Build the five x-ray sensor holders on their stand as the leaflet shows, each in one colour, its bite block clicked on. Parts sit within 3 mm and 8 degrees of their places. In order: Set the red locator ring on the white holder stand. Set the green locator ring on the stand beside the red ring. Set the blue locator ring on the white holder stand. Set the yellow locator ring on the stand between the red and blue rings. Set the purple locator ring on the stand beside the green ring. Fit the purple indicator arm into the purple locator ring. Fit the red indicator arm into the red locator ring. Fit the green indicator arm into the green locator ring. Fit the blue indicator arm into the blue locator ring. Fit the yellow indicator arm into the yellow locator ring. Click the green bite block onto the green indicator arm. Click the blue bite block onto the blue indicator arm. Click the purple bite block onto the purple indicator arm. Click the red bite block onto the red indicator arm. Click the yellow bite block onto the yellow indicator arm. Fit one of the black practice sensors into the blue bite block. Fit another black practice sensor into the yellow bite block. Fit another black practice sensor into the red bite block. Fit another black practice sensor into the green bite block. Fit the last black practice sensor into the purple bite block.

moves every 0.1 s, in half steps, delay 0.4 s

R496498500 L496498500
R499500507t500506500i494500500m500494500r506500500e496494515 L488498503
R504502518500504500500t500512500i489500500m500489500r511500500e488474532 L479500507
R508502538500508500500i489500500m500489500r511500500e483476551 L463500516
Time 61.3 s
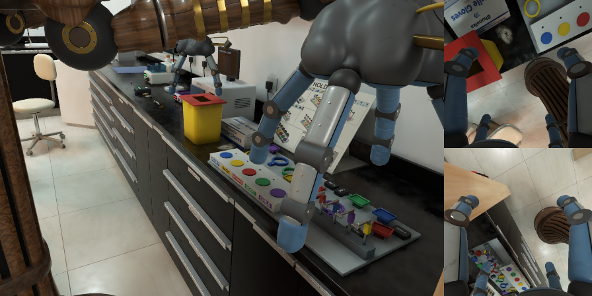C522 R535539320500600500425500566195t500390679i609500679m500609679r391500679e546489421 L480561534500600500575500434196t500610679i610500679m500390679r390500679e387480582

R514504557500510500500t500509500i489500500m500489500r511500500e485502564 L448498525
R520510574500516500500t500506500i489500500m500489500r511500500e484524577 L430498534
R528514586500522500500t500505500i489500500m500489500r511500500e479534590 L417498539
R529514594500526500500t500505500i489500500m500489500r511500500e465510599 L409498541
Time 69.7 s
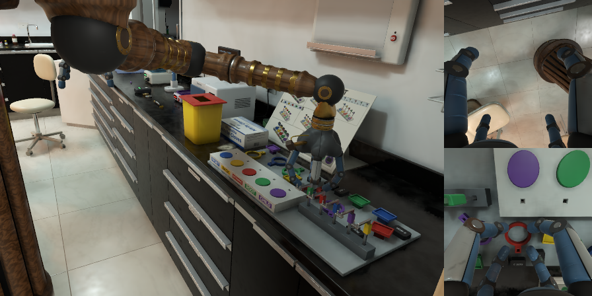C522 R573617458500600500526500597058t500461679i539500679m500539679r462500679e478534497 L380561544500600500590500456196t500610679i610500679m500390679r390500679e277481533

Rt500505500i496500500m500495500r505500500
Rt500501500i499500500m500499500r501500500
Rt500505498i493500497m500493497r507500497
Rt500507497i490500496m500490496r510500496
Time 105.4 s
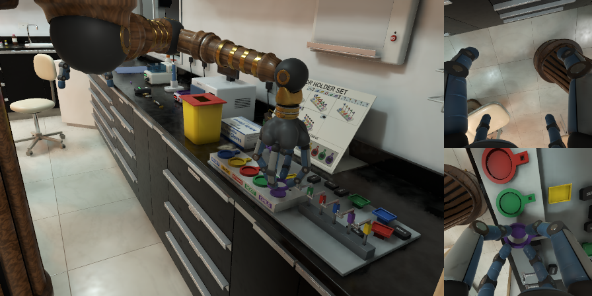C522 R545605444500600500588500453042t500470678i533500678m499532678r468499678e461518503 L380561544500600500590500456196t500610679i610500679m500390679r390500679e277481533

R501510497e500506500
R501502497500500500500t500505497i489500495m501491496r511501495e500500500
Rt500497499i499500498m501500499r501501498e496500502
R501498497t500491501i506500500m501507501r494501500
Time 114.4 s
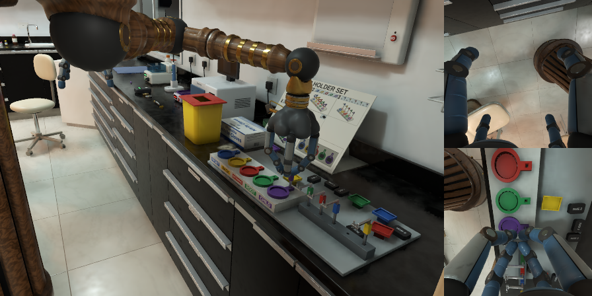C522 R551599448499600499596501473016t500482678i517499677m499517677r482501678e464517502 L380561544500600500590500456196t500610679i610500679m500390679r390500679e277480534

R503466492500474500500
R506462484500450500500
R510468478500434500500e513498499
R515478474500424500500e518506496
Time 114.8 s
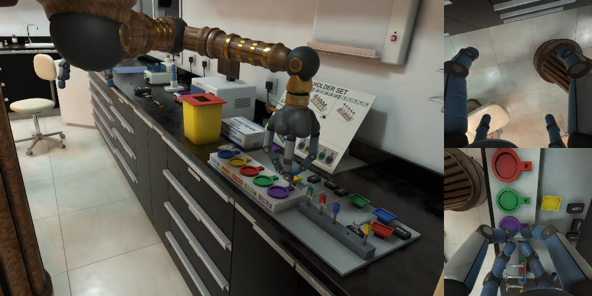C522 R551597448499600499596501474022t500480679i521500679m500521679r479500679e464515502 L380561544500600500590500456196t500610679i610500679m500390679r390500679e277480534

R514486472498420501500
R512488473498418501500
R510494474498418501500
R511490475500420500500
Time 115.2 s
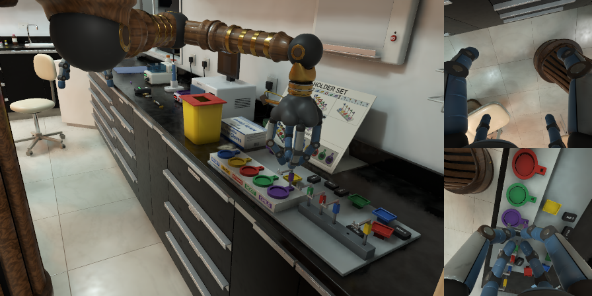C522 R552589444500600499599501514021t500480679i520500679m500520679r480500679e467514502 L380561544500600500590500456196t500610679i610500679m500390679r390500679e277480534

R511492475500420500500
R511494475498420501500
R511496475497418499500e514510496
R511496475499418498500e515512495
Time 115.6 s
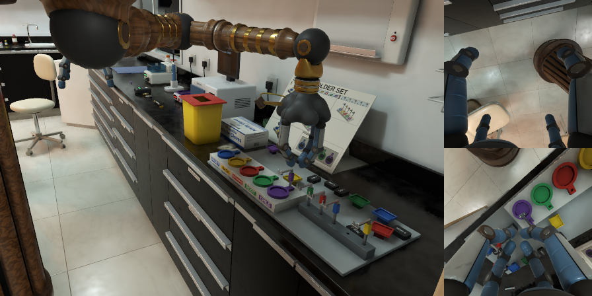C522 R555587439500600498571501570021t500480679i520500679m500520679r480500679e471514501 L380561544500600500590500456196t500610679i610500679m500390679r390500679e277480534

R511496475500420500500e521512493
R513496475500420500500
R513500475499418498500
R512502473499420498500
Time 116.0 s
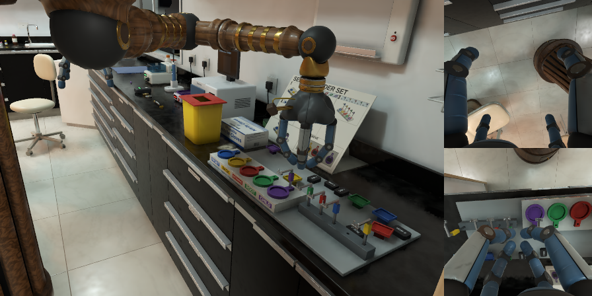C522 R557586434502600498509502600021t500480679i520500679m500520679r480500679e476515500 L380561544500600500590500456196t500610679i610500679m500390679r390500679e277480534

R512504473500420500500
R513508470500420500500
R513514470499420498500
R512518473501426497500
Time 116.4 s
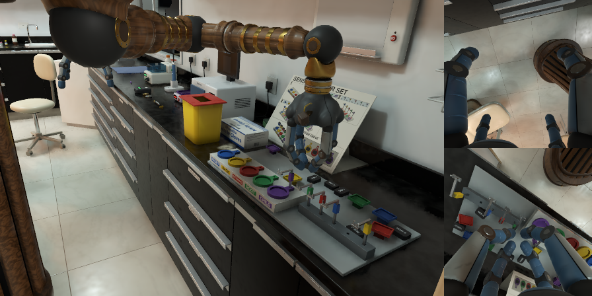C522 R560585428503600499449502586021t500480679i520500679m500520679r480500679e481516498 L380561544500600500590500456196t500610679i610500679m500390679r390500679e277479534

R509518481502444499500
R506514489500466500500
R501508493500484500500
hold
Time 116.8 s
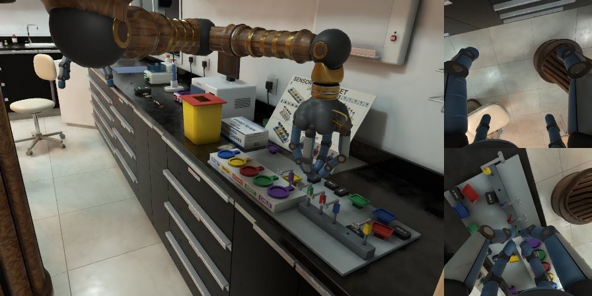C522 R563588423504600501409503542021t500480679i520500679m500520679r480500679e488519495 L380561544500600500590500456196t500610679i610500679m500390679r390500679e277479534

hold
hold
R503510492
R506524489499502498500
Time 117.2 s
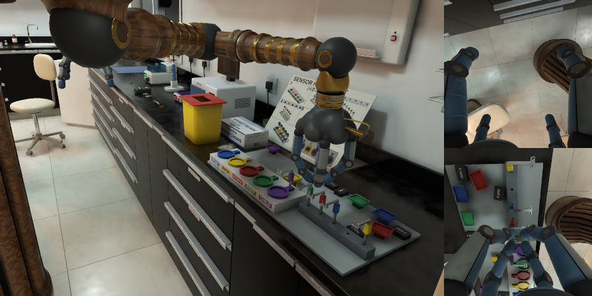C522 R564590421503600502403502526021t500480679i520500679m500520679r480500679e490520494 L380561544500600500590500456196t500610679i610500679m500390679r390500679e277479534

R506532489
R505534491t500503500i498500501m500498501r504500500
R502526495t500505500i496500501m500496501r506500500
R500514496t500505500i495500500m500495500
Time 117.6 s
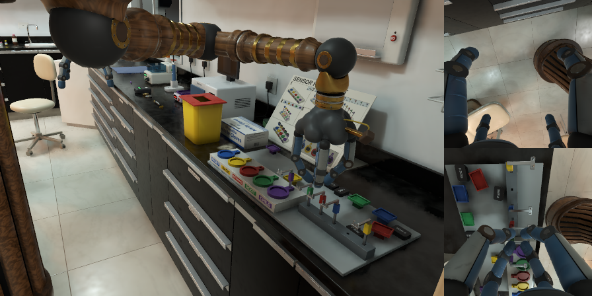C522 R564593420504600502404503527021t500480679i520500679m500520679r480500679e491522494 L380561544500600500590500456196t500610679i610500679m500390679r390500679e277479534

R499508498t500505500i493500499m500494499r507500499
R499504498t500501500i493500499m500493499r502500499
R499502498t500502499i498500499m500498499r503499498
Rt500506496i493501495m501492495r509499494
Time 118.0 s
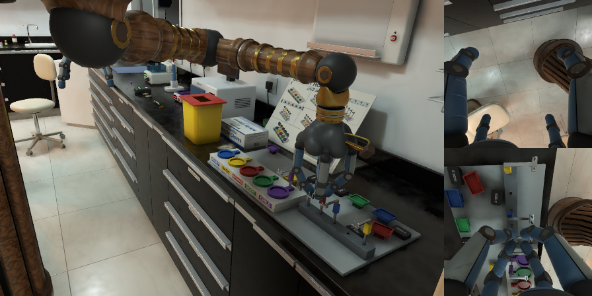C522 R565598420504600502404503527016t500483679i518500680m500518680r483500680e491525493 L380561544500600500590500456196t500610679i610500679m500390679r390500679e277479534

Rt500511494i487502491m501487491r516499491
Rt500513493i483502490m501483490r520498489
R501496497i485502491m501485491r518497490
R499484498t500510494r517496490
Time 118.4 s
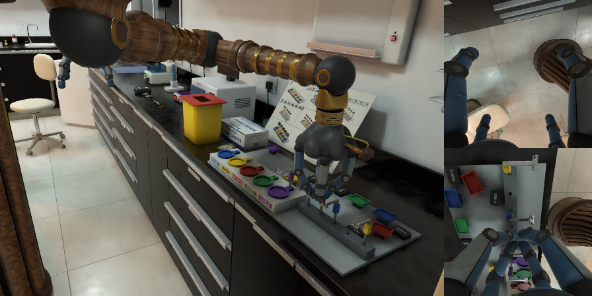C522 R565599420504600502404503527009t500485679i514499679m499514679r485501679e491525493 L380561544500600500590500456196t500610679i610500679m500390679r390500679e277479534

R499472498i486503492m502485491
R499456498498500501500
R500444500r516495490
R501450517
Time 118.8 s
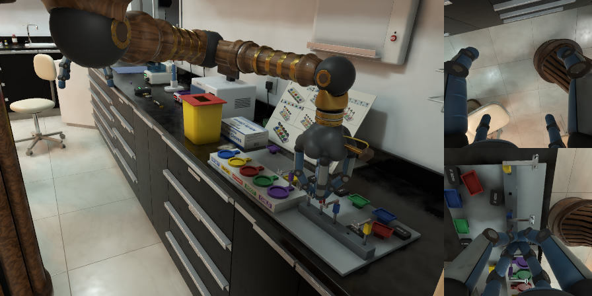C522 R565598420504600502404503527006t500487678i512498677m499513678r488502678e491524493 L380561544500600500590500456196t500610679i610500679m500390679r390500679e277479534

R499464538
R494476566i486504492r516494490
R486486587501500502500e434498523
R476492598499498503500
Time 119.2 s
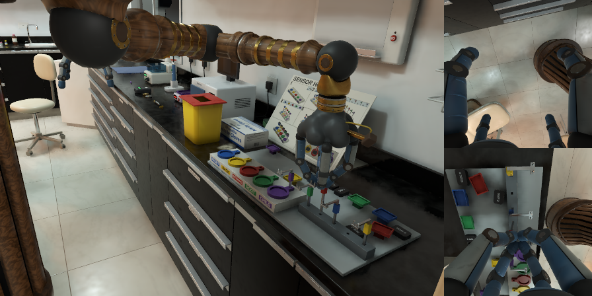C522 R565589420504600501404504527006t500487678i512498678m499513678r488502678e490518494 L380561544500600500590500456196t500610679i610500679m500390679r390500679e277479534

R468498600499498503500
R461500599i486505492r516493490
R455500595502500504500
R450500590
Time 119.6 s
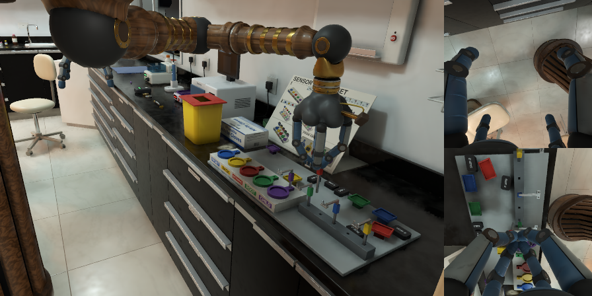C522 R562584439503600500404503527006t500487678i512498678m499513678r488502678e476517499 L380561544500600500590500456196t500610679i610500679m500390679r390500679e277479534

R445502588502500504500
R438502582e412504504
R434502573499498503500i486506492r516492490
R438502552
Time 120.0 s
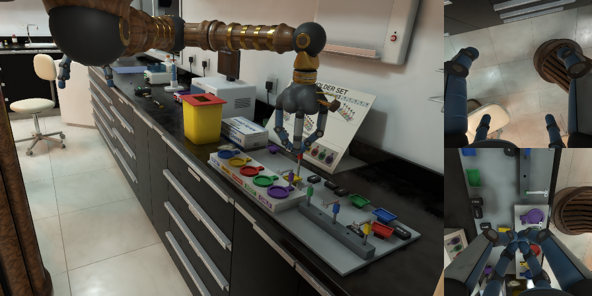C522 R552584461501600500404501527006t500487678i512498678m499513678r488502678e457515503 L380561544500600500590500456196t500610679i610500679m500390679r390500679e277479534

R447500533
R463500514
R478500505
R491500500
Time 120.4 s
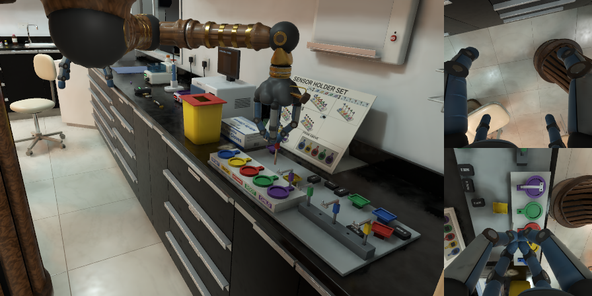C522 R538585478500600499403500526006t500487678i512499678m499513678r488502678e438516503 L380561544500600500590500456196t500610679i610500679m500390679r390500679e277479534

R499500498502500504500t499511493i486507491m503485491r516491490
R501500497
hold
R500500496
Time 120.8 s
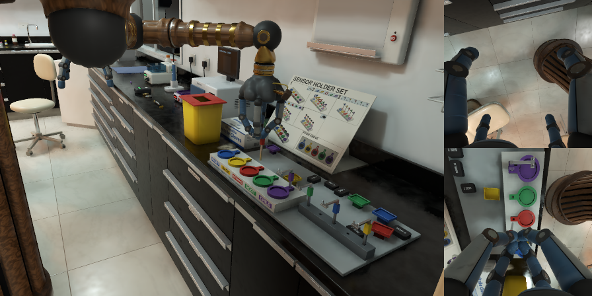C522 R532585480500600500403500526006t500487678i512499678m499513678r488502678e431515503 L380561544500600500590500456196t500610679i610500679m500390679r390500679e277479534

R501506493501500497500t499511494i487508492r516490490
R505512491
R505518491499500498500
R503522492498500496500
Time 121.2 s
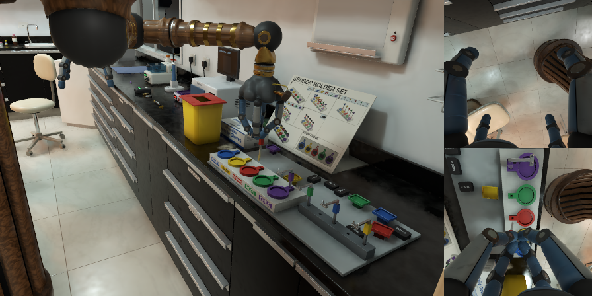C522 R532585480499600500403499526006t500487678i512499677m499513678r488501678e432515503 L380561544500600500590500456196t500610679i610500679m500390679r390500679e277479534

R502520495
R501518497
R501518497
R500522496502500499500
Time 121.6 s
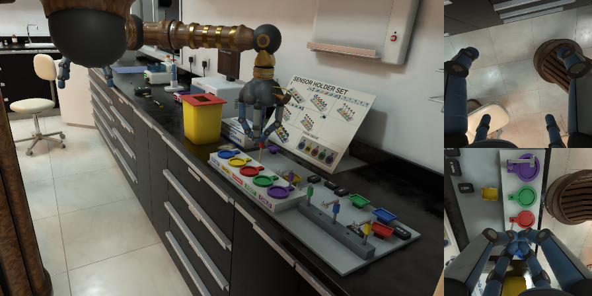C522 R533588479500600500403500526006t500487678i512499678m499513678r488501678e431518502 L380561544500600500590500456196t500610679i610500679m500390679r390500679e277479534

R501524497t499511493i487509492m504485491r516490490
R501524497
R501518497
R501514497t499509495i490504495m503489494r512492493
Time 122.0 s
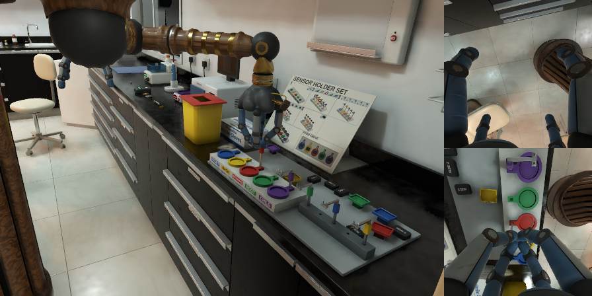C522 R533594479501600500403501526006t500487678i512499678m499513678r488501678e431520502 L380561544500600500590500456196t500610679i610500679m500390679r390500679e277479534

R501508497t500503498i497502498m501496498r504497498
R501504497t500499500i501500500m500501500r499500500
Rt500499500m500501500r499500500
R501498497t500498500i502501500m500502500r498500500
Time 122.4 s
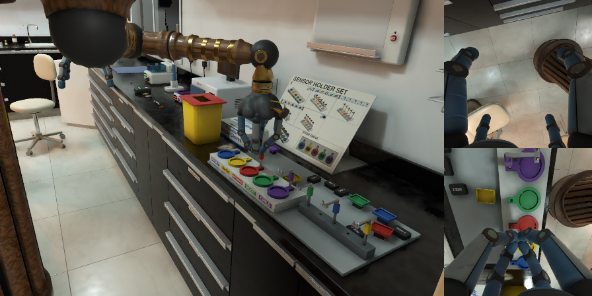C522 R533598479502600500403501526006t500487678i512499678m499513678r488501678e431523502 L380561544500600500590500456196t500610679i610500679m500390679r390500679e277479534

Rt500498500i502501500m500502500r498499500
Rt500495500i505501500m501505500r495499500
Rt500495500i506501500m501506500r494498499
Rm501504500r495499500
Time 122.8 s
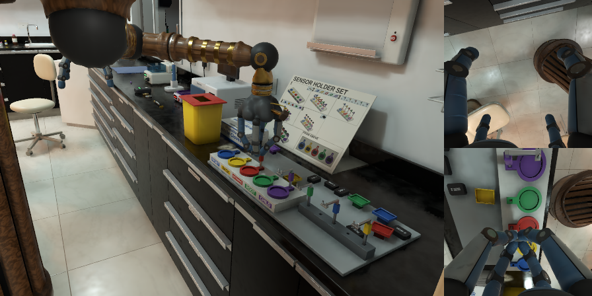C522 R533599479502600500403501526010t500485678i514498678m499515678r485502679e431523502 L380561544500600500590500456196t500610679i610500679m500390679r390500679e277479534

Ri503501501m501502501
R501492497t500500501i501501501r500500501
R501480497
R503470492t500501500e507490501
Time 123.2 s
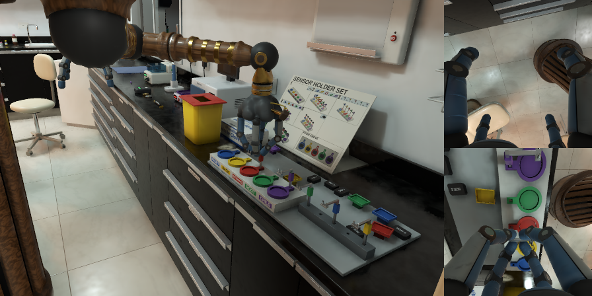C522 R533599479502600500403501526021t500480678i519499678m500520678r480500678e431523502 L380561544500600500590500456196t500610679i610500679m500390679r390500679e277479534

R509464481e514492502
R520468461
R531476438
R541482420
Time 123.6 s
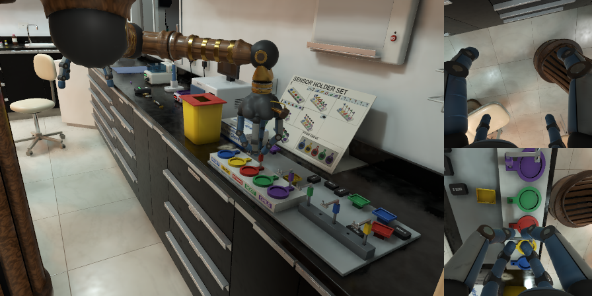C522 R533596479502600500403501526022t500479679i521500679m500521679r480500679e431521502 L380561544500600500590500456196t500610679i610500679m500390679r390500679e277479534

R548488411502502499500
R548494406
R548496406
R546498407501502497500
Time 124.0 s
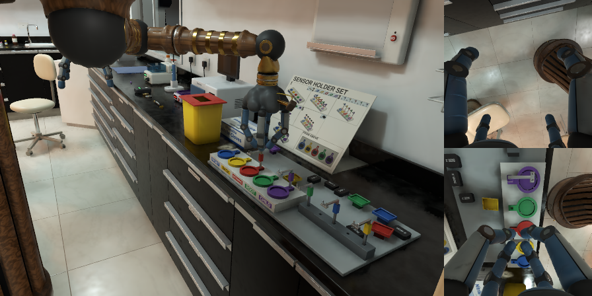C522 R538589469502600500403502526021t500480679i521500679m500520679r480500679e441519503 L380561544500600500590500456196t500610679i610500679m500390679r390500679e277479534

R545502410e588516485
R541506420e577516485
R533510437e562512486
R522510455
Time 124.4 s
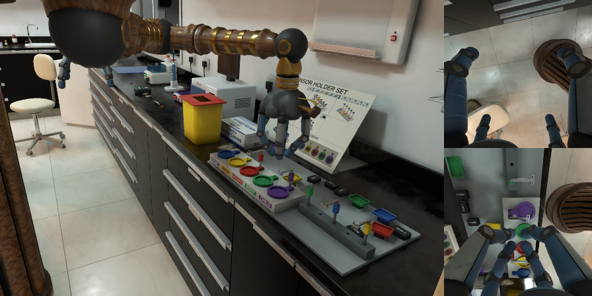C522 R550588447503600502404502527021t500480679i521500679m500520679r480500679e462518502 L380561544500600500590500456196t500610679i610500679m500390679r390500679e277479534

R514506472
R506506484
hold
hold
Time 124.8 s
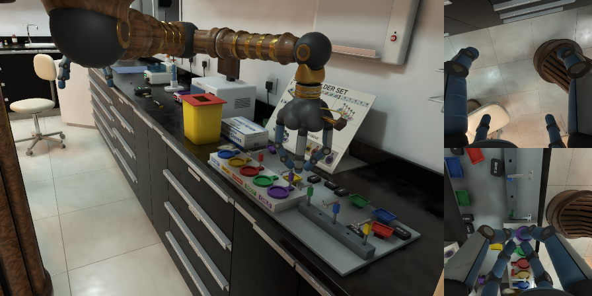C522 R556590434503600502404502527021t500480679i521500679m500520679r480500679e477521499 L380561544500600500590500456196t500610679i610500679m500390679r390500679e277479534

hold
R505510491
R510522487
R510532487
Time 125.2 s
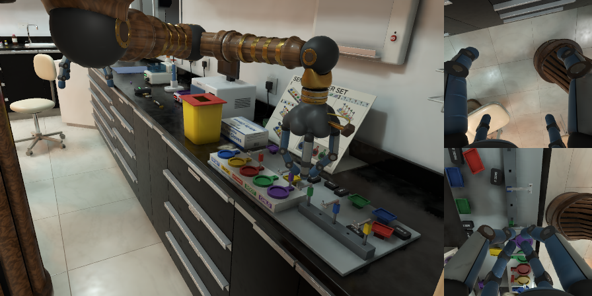C522 R558591431503600502404502527021t500480679i521500679m500520679r480500679e479521498 L380561544500600500590500456196t500610679i610500679m500390679r390500679e277479534

R505534491t500502500i497500500m500497500r503500500
R502526495t500504500i495500500m500495500r505500500
R501514497t500504500m500495500r505500500
R499508498t500505500i495500500m500494500r506500500
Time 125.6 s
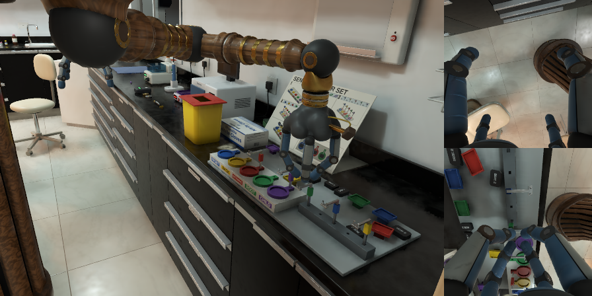C522 R559595429503600502404502528021t500480679i521500679m500520679r480500679e481524497 L380561544500600500590500456196t500610679i610500679m500390679r390500679e277479534

Rt500505500i495500500m500494500r506500500
R501502497t500501500i498500499m500498499r502499499
Rt500504497i492501495m500492495r508499495
Rt500508494i486501491m501486490r515498490
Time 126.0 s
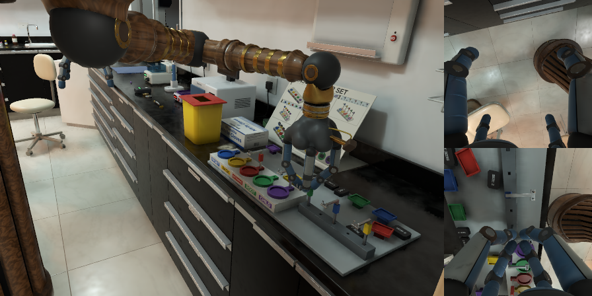C522 R559599429503600502404502528013t500484679i517500679m500516679r484501679e481526497 L380561544500600500590500456196t500610679i610500679m500390679r390500679e277479534

Rt500511493i483501490m501483489r518498488
R498498496i485502491
R498486496i486503492m502486491r516497490
R499472498i487504492
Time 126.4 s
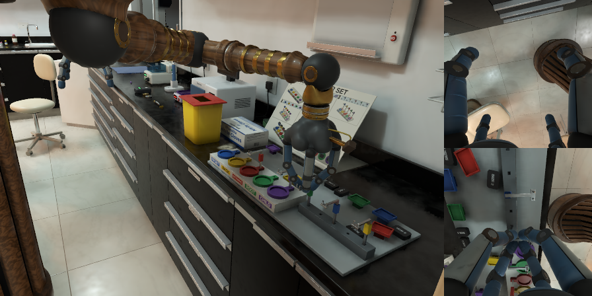C522 R559599429503600502404503528008t500486678i513499678m499513678r487502679e481526497 L380561544500600500590500456196t500610679i610500679m500390679r390500679e277479534

R499460498
R500452500
R502458510
R500470524
